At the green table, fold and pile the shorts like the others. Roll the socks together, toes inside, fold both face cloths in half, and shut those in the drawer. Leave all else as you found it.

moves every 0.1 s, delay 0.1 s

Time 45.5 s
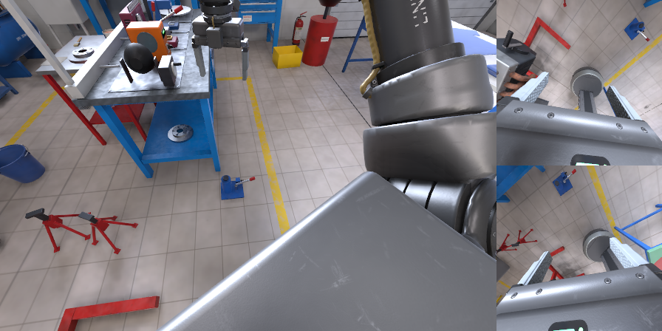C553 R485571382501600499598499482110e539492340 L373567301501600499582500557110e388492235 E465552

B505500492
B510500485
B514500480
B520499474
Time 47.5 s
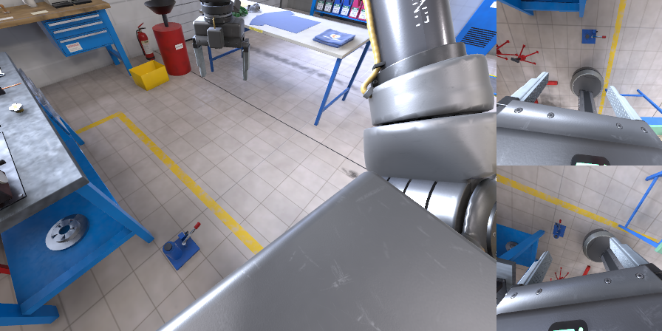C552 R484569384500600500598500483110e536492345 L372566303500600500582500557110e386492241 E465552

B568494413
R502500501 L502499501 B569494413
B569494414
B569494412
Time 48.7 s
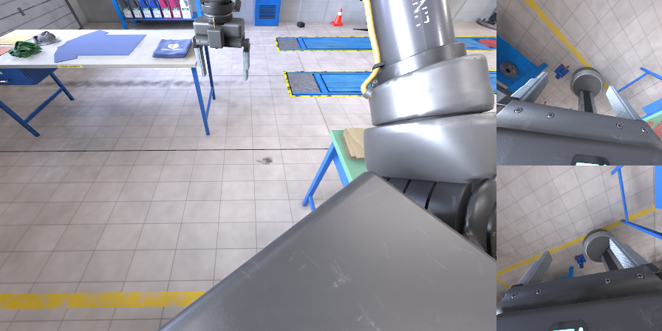C552 R484569384500600500598500483110e534492343 L372566303500600500582500557110e387492234 E465552

B558495431
B556496433
B552496437
B550496441
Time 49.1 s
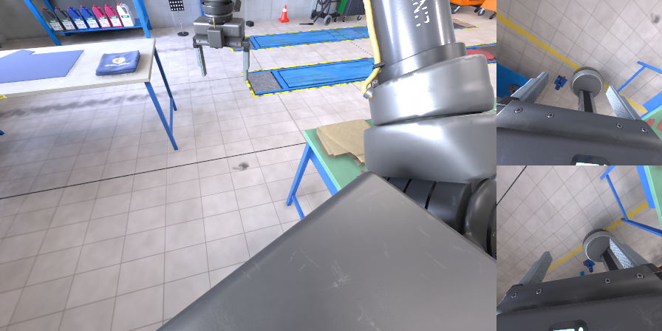C552 R484569384500600500598500483110e536492345 L372566303500600500582500557110e386492241 E465552

R501499498 B547497445
L501499499 B543497451
B539498456
B536498460
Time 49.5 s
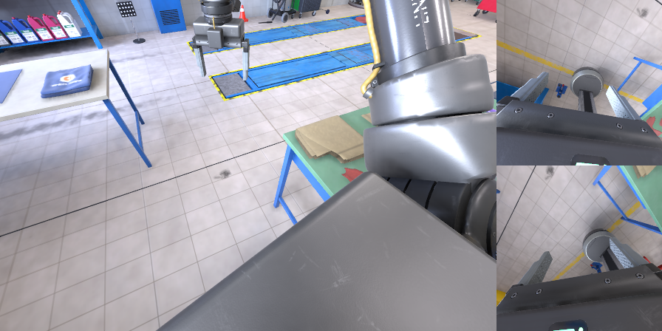C552 R484569384500600500598500482110e535492345 L372566303500600500582500557110e385492241 E465552

B532499466
R500499498 B529499469
R500499499 B525499474
L500500499 B520499480
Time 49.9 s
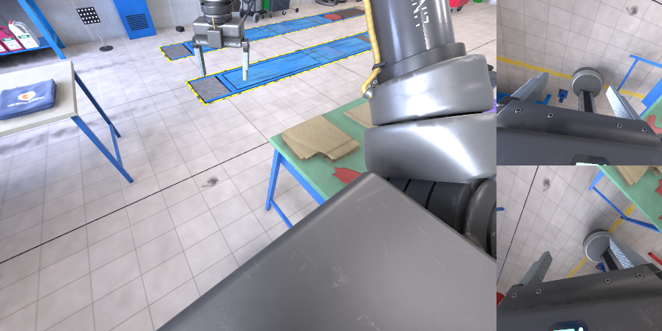C552 R484569384500600500598500483110e535492345 L372566303500600500582500557110e385492241 E465552

B515500485
R499498497 L500499496 B511500489
R499498497 B507500492
hold
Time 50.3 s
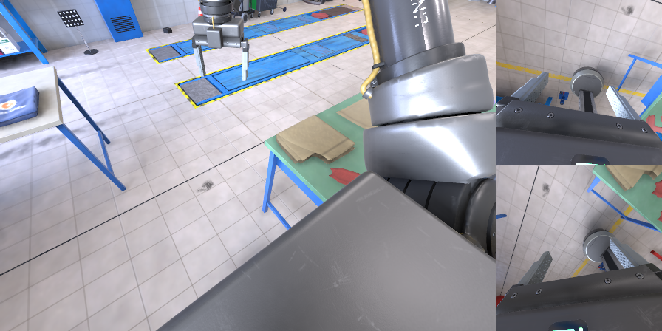C552 R483569384500600500598500483110e535492345 L372566303500600500582500557110e385492240 E465552

B504500498
B510500497
B519500498
B526500502
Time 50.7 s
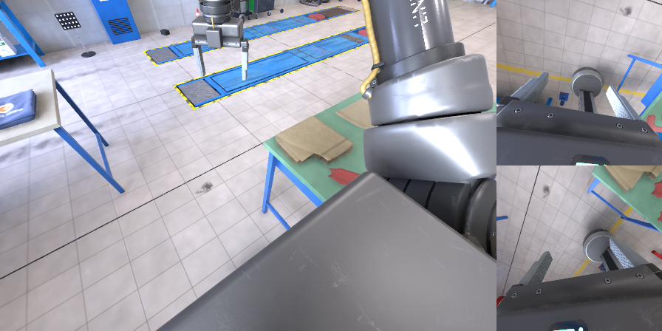C552 R483569384500600500598500483110e534492346 L371565303500600500582500557110e384492242 E465552

B534500505
B541500507
B547501507
B553501507
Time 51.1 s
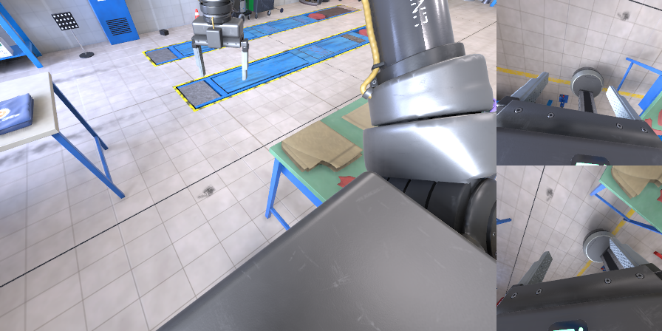C552 R483569384500600500598500483110e534492345 L372566303500600500582500557110e385492241 E465552

B558501505
B563501504
B566501504
B568501503
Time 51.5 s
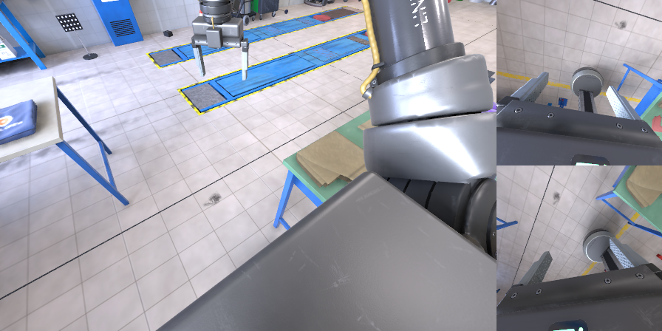C552 R483569384500600500598500483110e534492345 L372566303500600500582500557110e385492241 E465552

B570501502
B571501502
B570501502
B569501501
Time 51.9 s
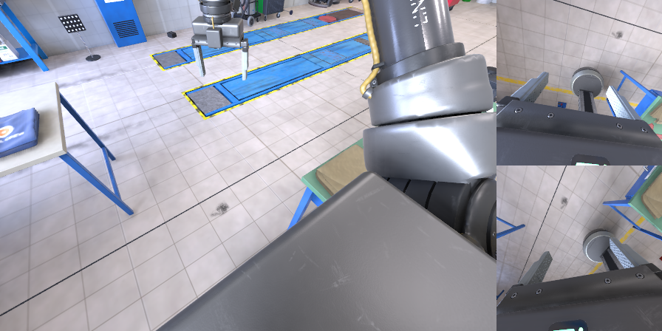C552 R483569384500600500598500483110e535492345 L372566303500600500582500557110e385492240 E465552

B568501500
B564501499
B561501499
B558501499
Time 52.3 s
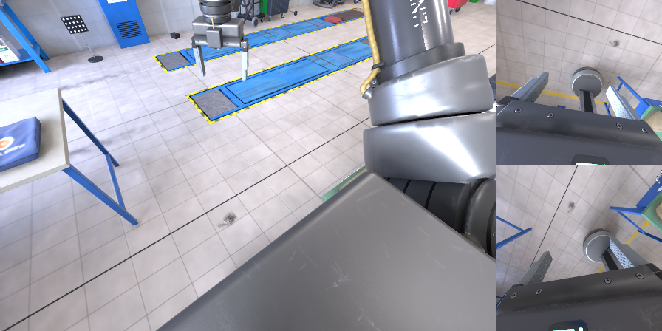C552 R483569384500600500598500483110e535492345 L372566303500600500582500557110e385492240 E465552

B552501499
B546501498
B539501498
B532500498
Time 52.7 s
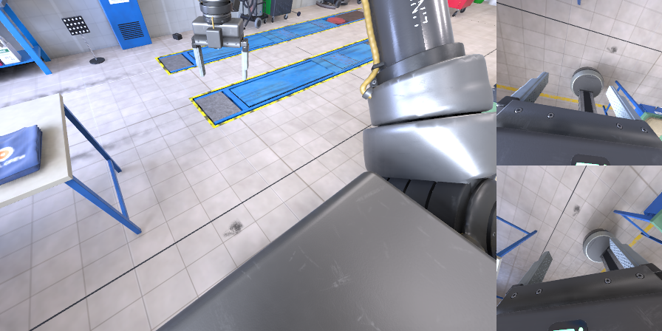C552 R484569384500600500598499483110e535492344 L372566303500600500582500557110e385492240 E465552

B525500498
B517500499
B509501501
hold
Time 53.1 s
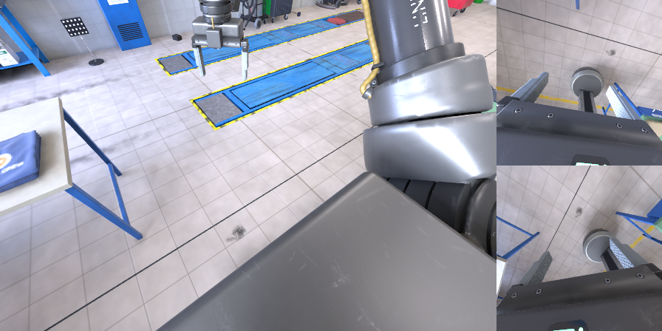C552 R483569384500600500598500483110e535492344 L372566303500600500582500557110e385492240 E465552

hold
hold
hold
hold
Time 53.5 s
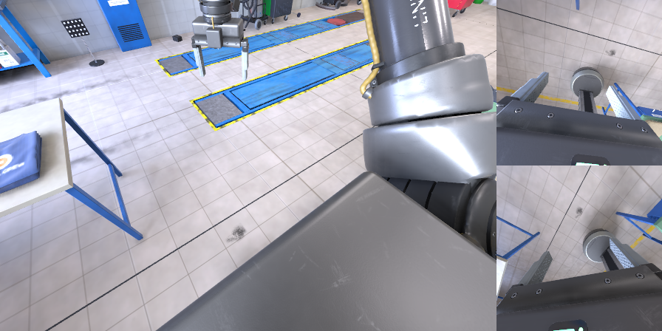C552 R483569384500600500598500483110e534492346 L372566303500600500582500557110e385492241 E465552

hold
hold
hold
hold
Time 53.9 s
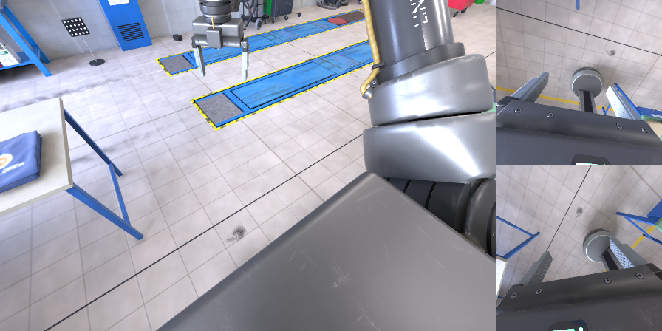C552 R483569384500600500598500483110e535492345 L372566303500600500582500557110e385492240 E465552

B502500498
B506500493
B513500484
B521499473
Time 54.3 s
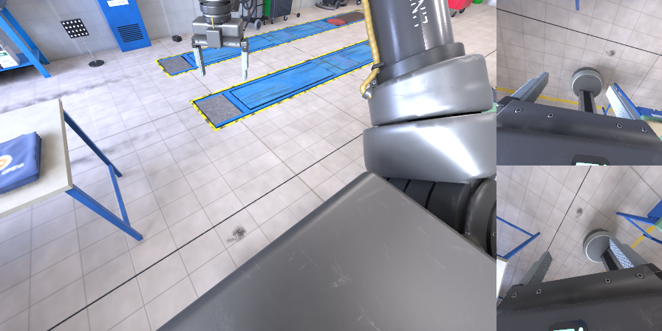C552 R483569384500600500598500483110e534492346 L372566303500600500582500557110e385492241 E465552

R500502503 L500501504 B529499462
R501502504 B536498454
R502502504 B542498448
B548497442
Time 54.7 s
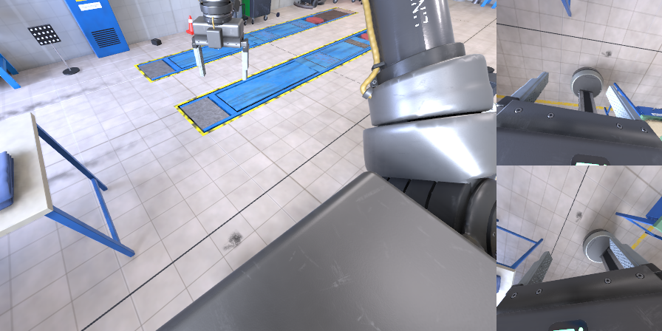C552 R484569384500600500598500483110e535492345 L372566303500600500582500557110e385492241 E465552

B553496436
L501500501 B558496430
R501501502 B562495427
B565494424
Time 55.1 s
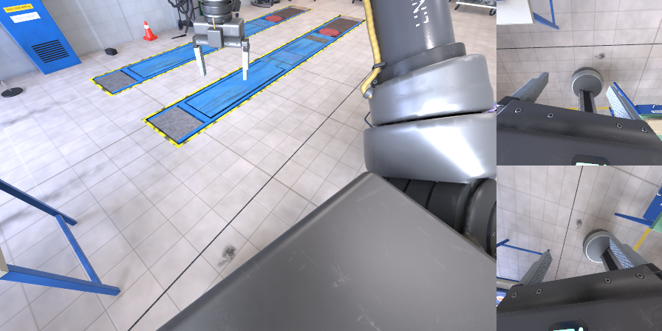C552 R484569384500600500598500483110e535492346 L372566303500600500582500557110e385492242 E465552

B568494421
B571494420
B572494419
B571494419
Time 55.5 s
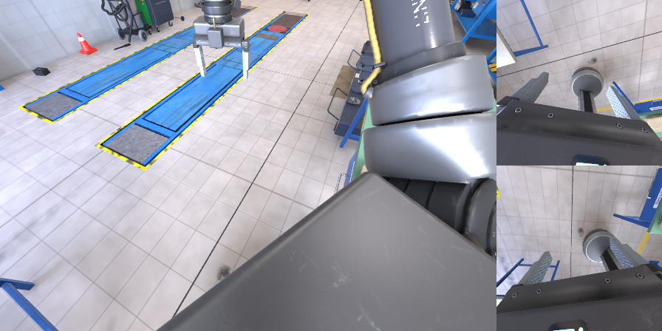C552 R484569384500600500598500483110e535492345 L372566303500600500582500557110e386492241 E465552

B571494420
B570494422
B568494424
B565494428
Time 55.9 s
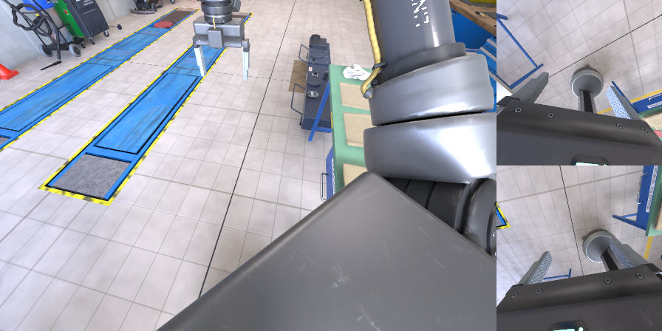C552 R484569384500600500598500483110e534492343 L372566303500600500582500557110e387492234 E465552

B561495432
B558495437
B552496444
B546496450
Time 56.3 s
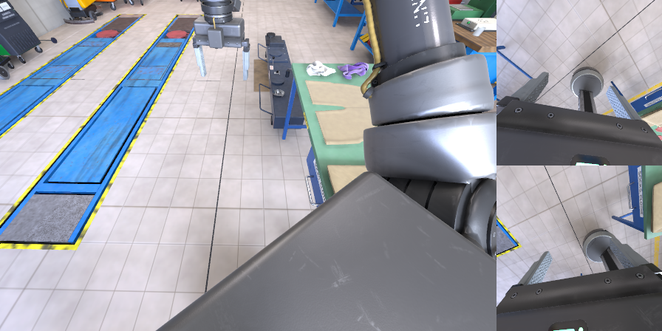C552 R484569384500600500598500483110e535492345 L372566303500600500582500557110e386492240 E465552

B540497456
R501498498 L501498497 B534497464
B528498473
R500499497 L500499497 B521498482
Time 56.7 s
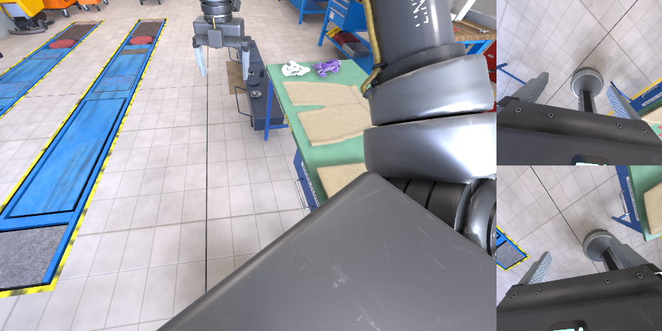C552 R484569384500600500598500482110e535492345 L372566303500600500582500557110e385492240 E465552

R498499497 L499500496 B513499491
hold
hold
L501498497
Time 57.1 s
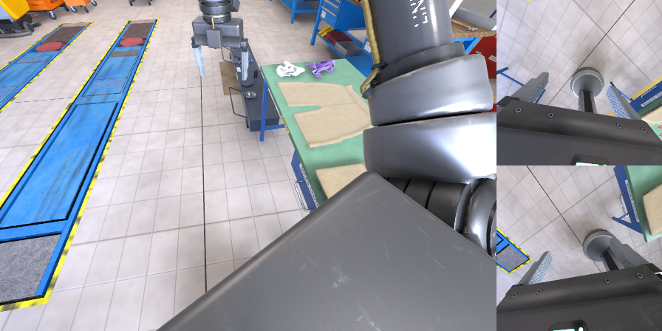C552 R483569384500600500598500483110e535492345 L372566302500600500582500557110e385492240 E465552

hold
hold
hold
hold
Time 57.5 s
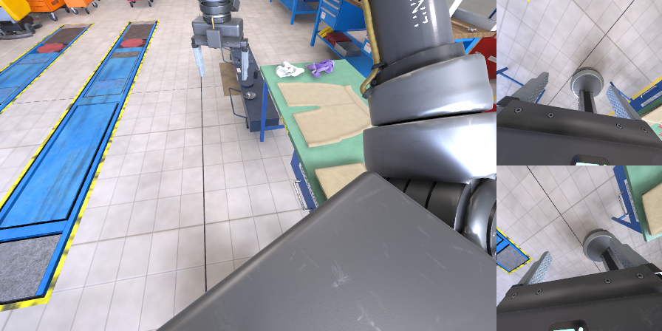C552 R483569384500600500598500483110e534492345 L372566303500600500582500557110e385492240 E465552

hold
hold
hold
hold
